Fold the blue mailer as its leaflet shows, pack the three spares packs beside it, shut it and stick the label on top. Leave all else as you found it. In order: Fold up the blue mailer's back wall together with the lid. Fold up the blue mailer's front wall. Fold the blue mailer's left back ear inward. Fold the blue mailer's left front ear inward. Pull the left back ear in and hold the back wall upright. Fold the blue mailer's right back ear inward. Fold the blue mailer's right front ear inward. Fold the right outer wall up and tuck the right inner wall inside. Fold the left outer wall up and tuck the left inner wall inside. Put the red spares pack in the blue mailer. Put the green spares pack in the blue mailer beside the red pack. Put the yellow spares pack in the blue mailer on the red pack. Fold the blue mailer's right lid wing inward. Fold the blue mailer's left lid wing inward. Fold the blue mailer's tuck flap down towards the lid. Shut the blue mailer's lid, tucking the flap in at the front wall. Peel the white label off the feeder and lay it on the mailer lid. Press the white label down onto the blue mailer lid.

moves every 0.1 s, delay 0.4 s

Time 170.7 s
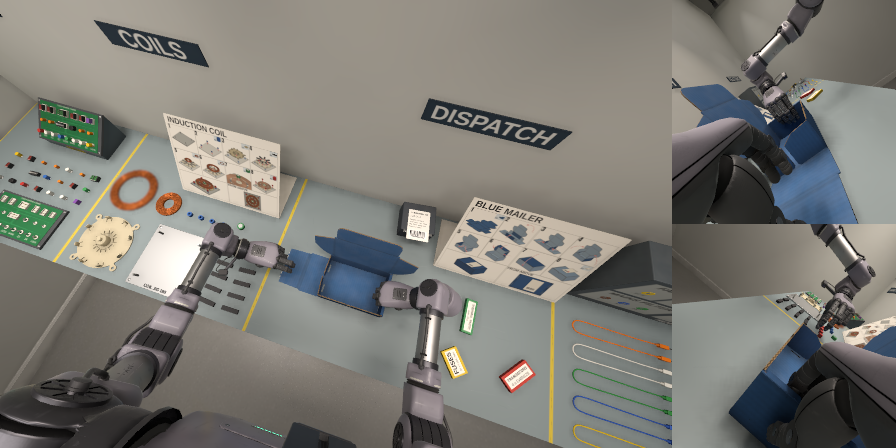C568 R539722268484599501403484518003t516535624i521554625m505552625r489551622l471552609e541653197 L455716295540591492410541517046t515484625i523423625m505422625r489460566l473462559e407646236

L502500501
hold
hold
hold
Li500499500
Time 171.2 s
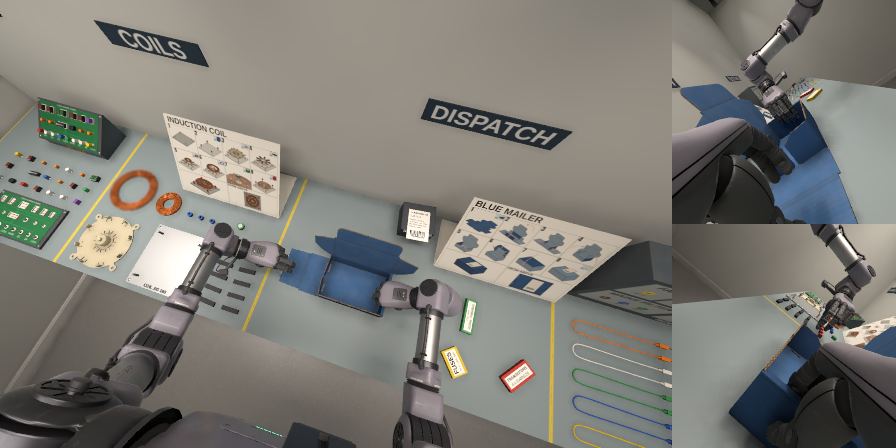C568 R539722268484599501403484518003t516535624i521554625m505552625r489551622l471552609e541653197 L455716296540591492410541517046t515484625i523423625m505422625r489460566l473462559e407646236

Lt500504500i500495501m500506498
Lt500513501i501486502m500518487
Lt500522500i502478500m500530469
Lt501524498i502479498m500526459
Lm500515467
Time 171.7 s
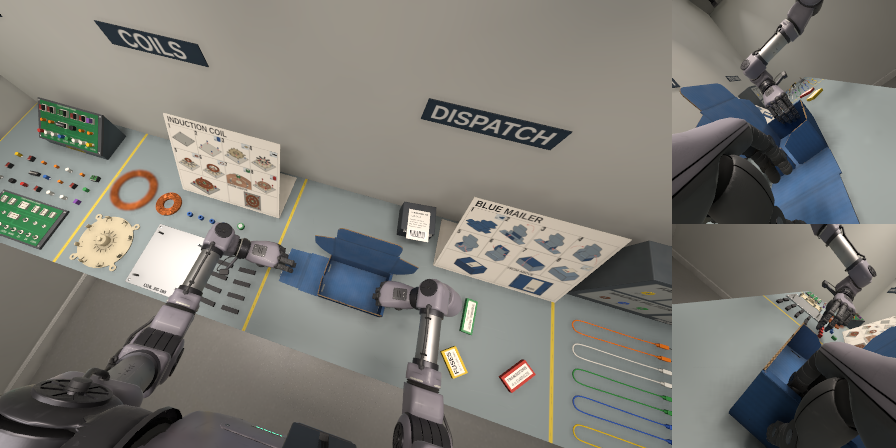C568 R539722268484599501403484518003t516535624i521554625m505552625r489551622l471552609e541653197 L456716296540591492410541517048t515486625i524419626m505426624r489460566l473462559e408646236

hold
Lt500503499m500502493
Li500499500m500500495
Lm500500496
